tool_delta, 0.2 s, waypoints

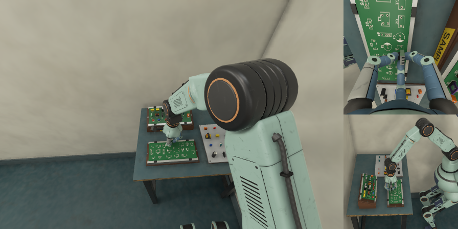R 0 632 400, -4 100 0, 40 2 92, 11, tips 0 -13 146, 12 8 146, -10 6 146. Base. Camera 685, 0 73 69, 100 0 0

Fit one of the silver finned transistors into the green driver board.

R504495505500501504489t500509496i489492493m509496496 B500500500
